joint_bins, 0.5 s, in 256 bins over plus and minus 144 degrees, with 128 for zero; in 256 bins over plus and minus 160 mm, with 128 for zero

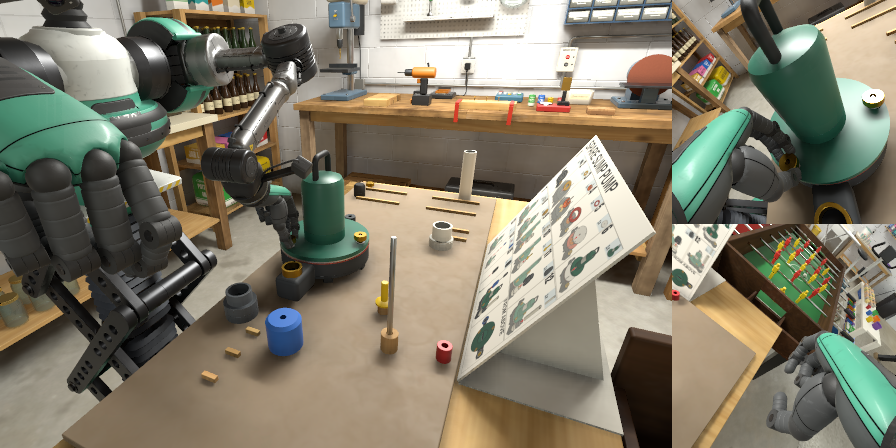R joints 86 73 -62 100 78 -75 22, 536 -359 1124, 0 1 -100, 100 7 0, 14, tips 18 26 107, 17 68 108, 7 43 74, -10 41 66, -22 39 60. L joints 101 9 -115 95 95 -108 -165, 391 73 913, 13 13 -98, 30 -95 -9, 15, tips 18 -30 124, 23 -60 125, 6 -60 125, -10 -40 59, -21 -40 54. Torso joints 290. Base. Camera 753 -484 1254, -38 82 -43, 91 41 -3

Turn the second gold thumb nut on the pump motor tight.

128 128 128 128 128 128 128 38 128 128 128 128 128 128 128 128 128 128 128 128 128 128 128 128 128 128 128 128 128 128 48 129 149 136 129 117 131 129 116 133 128 129 129 128 128 128 128 128 128 128
